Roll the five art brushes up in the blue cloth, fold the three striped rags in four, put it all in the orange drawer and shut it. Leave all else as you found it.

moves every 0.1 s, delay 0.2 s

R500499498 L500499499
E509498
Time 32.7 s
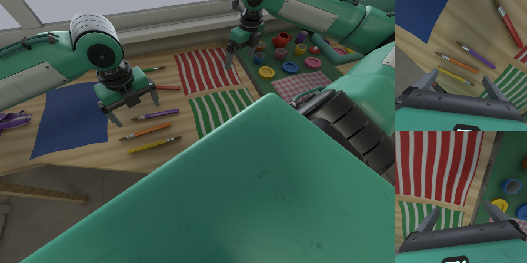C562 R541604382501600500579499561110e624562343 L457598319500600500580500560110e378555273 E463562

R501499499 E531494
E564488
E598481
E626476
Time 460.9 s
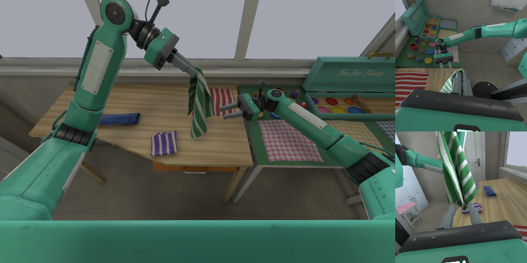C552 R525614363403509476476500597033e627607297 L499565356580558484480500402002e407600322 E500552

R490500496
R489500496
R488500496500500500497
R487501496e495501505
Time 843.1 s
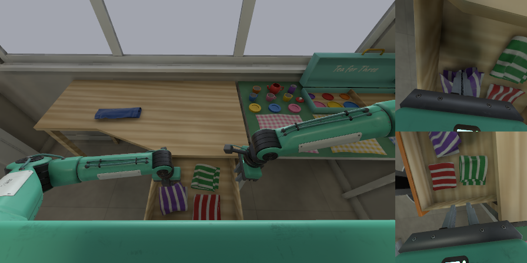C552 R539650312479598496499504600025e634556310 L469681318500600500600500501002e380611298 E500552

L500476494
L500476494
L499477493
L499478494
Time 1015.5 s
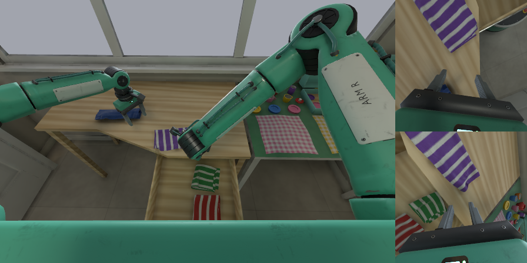C552 R504645344514582555529443577037e559536336 L431641379507600494436500423071e372564312 E500552

R489502493512492495500e478521501 L527506491501512500500
R488502493512493495500e480525501 L527507491501513500500
R488503493512494495500e484531501 L527509490501513501500
R488503493512494496500e488532501 L529509490501514501500
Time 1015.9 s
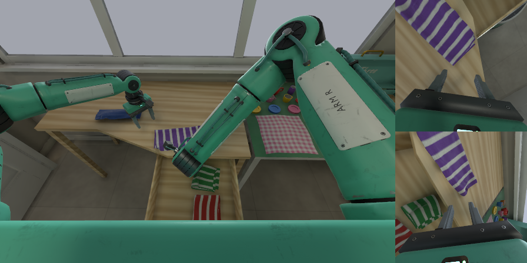C552 R500646341512570570516429569037e550544336 L442644376506600493424500435068e377565315 E500552

R489503494512495497500e489531500 L529509490501514500497
R490503494512495497500e484526498 L529509491501514500500
R491504495512496498500e486525497 L528509491501513501497
R491504495512496499500e489526497 L527509491502513501500
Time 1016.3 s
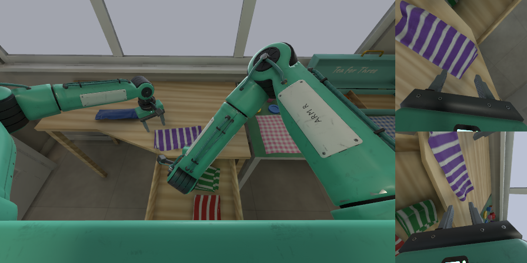C552 R495648339510557582508418556037e544556336 L453648372504600494412500452065e383567320 E500552

R492505496512496499500e494530497 L526509491502512500500
R491507495512496499500e493533495 L525510491501512500500
R491508495513496499500e494534494 L523509492501511501500
R492508496513496499500e495533493 L521507494501510501497
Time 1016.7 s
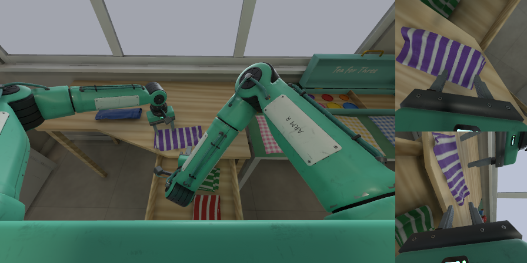C552 R491650337506542591503409542037e540568335 L464652369502600495405501468065e390569324 E500552

R492509496512496500500e494529493 L518507494501508500500
R493508496510497500500e485517492 L515506495501507500500
R494507497509497500500e474503491 L512505495501506500500
R495504498507498500500e474496492 L509502496501504500500
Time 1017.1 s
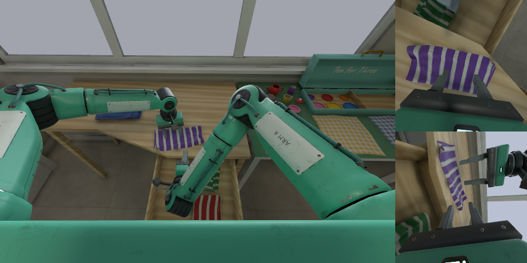C553 R487654336502524597501403524037e536579331 L473656366501600496401500483062e395571326 E500552

R497502499504498500500e480494494 L506501497501502500500
R499501499502499500500
R501500500 L502500499
hold
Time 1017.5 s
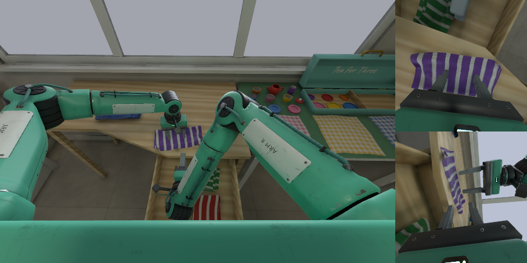C552 R485656336499517599500401517037e527578329 L475657366500600497401500487062e397572327 E500552

hold
R500501500 L501500499
R500504502501500500500 L501502499
R499508504502500500500e503512498 L501505499
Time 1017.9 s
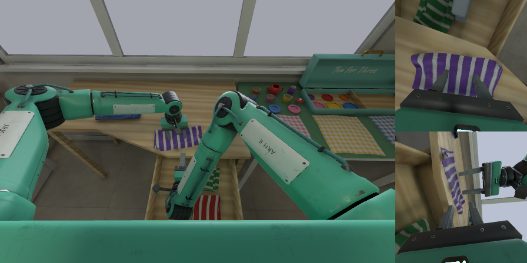C552 R485656336499517599500401517037e527578329 L475658366500600497401500487062e397572327 E500552

R497510505503500500500e506517498 L500507499499501501500
R497511505503500500500e508521497 L500508499
R498511505503500500500e509520497 L501508499500500500500
R498510505503500500500e508518497 L501507499
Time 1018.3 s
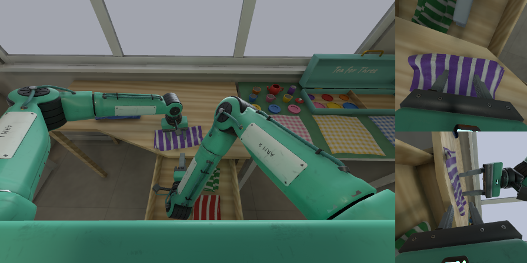C552 R484661338499513599500401513037e529584328 L475661365500600496401499488062e398574327 E500552

R497509505503500500500e506515497 L500507499500500500500
R498507503e506513497 L500505499
R500504502501500500500e506510498 L501503499
R501502501e505507499
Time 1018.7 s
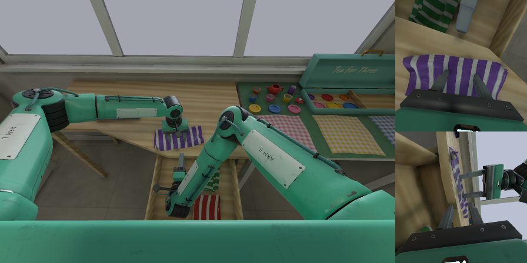C552 R483665340500510600500400510037e532591326 L475664365500600496401500487062e399576327 E500552

Re502503500
R500499499
hold
hold
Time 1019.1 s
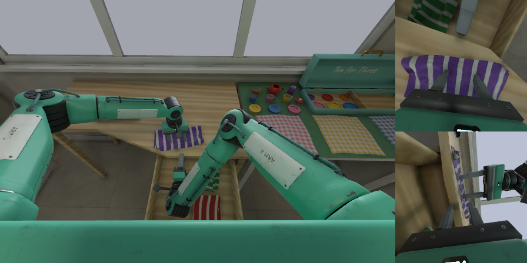C552 R483665341500509600499400509037e533592326 L475664365500600496401500487062e399576327 E500552

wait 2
L501501499
R501499499
L501502499
L500502499500500500497
hold
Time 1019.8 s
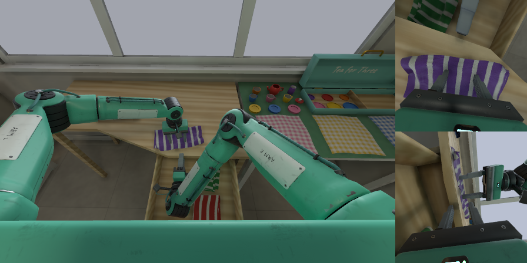C552 R483665341500509600499400509037e533592326 L475665365500600496401500487062e399576327 E500552

L500501499
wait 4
L501501498
L502501496
L502501494500501500500
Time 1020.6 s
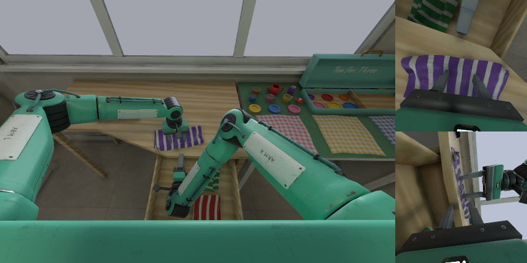C552 R483665341500509600499400509037e533592326 L475665366500600496401500487059e399576327 E500552

L503501492
L503501491500502500500
L504501490
L504501490
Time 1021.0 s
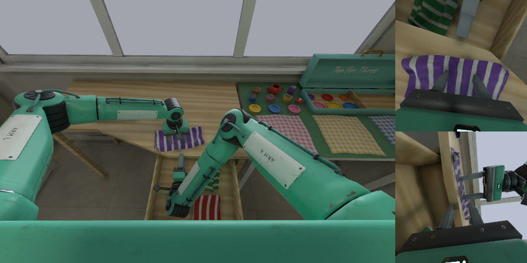C552 R483665341500509600499400509037e533592326 L476665363500600497401500489059e399576327 E500552

L504501490500501500500
L503501490500502500500
L503501491
L503501492499501500500
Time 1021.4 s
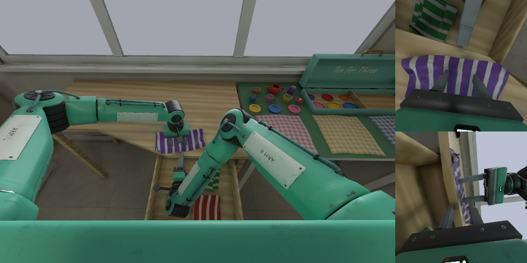C552 R483665341500509600499400509037e533592326 L478665360500600497400500491059e398576327 E500552

L502501494
L502502495
hold
hold
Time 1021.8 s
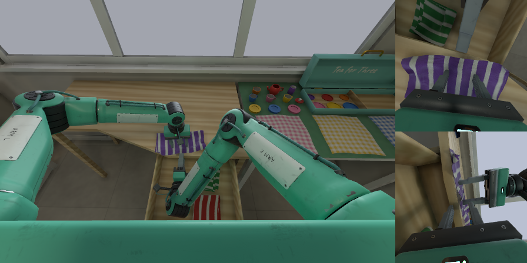C552 R483665341500509600499400509037e533592326 L478665358500600497400500492059e398577327 E500552

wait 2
L501501496500501500500
L501501495
L502501493500501500500
L502502492499501500500
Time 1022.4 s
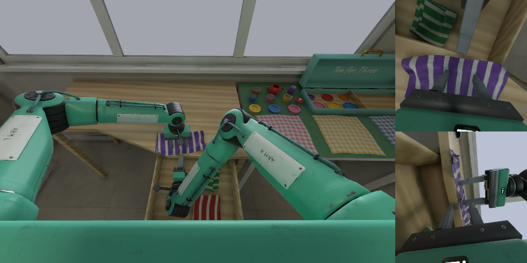C552 R483665341500509600499400509037e533592326 L478665358500600497400500493059e398577327 E500552

L503501490499502500500
L503501489500502500500
L503501489500502500500
L503501488500502500500
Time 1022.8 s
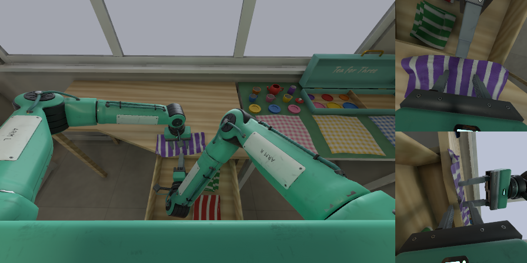C552 R483665341500509600499400509037e533592326 L479665355500600496400500494059e398577327 E500552

L503502488499502500500
L503501488499502500500
L503501489500502500500
L503501490500502500500
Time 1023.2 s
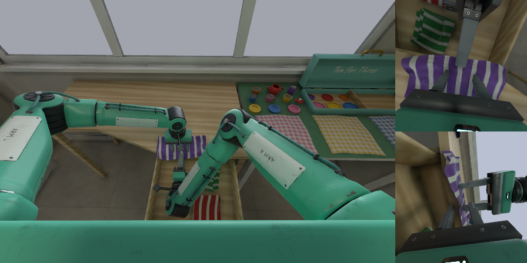C552 R483665341500509600499400509037e533592326 L480665351500600496400500497059e398577327 E500552

L503501491500502500500
L503501492499502500500
L502501493
L502501494
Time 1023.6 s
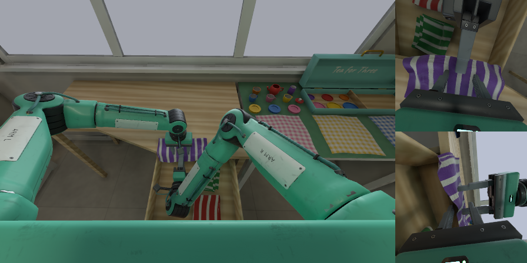C552 R483665341500509600499400509037e533592326 L481665348500600497400500500059e398577326 E500552

hold
hold
hold
hold
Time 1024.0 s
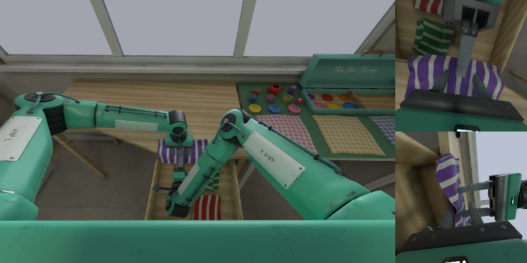C552 R483665341500509600499400509037e533592326 L481665347500600496400500500059e398577326 E500552

hold
R501499500
R501500501e505504500
R501500503e509507500
R501500503e510506501
R501499504e509505501
Re509506500
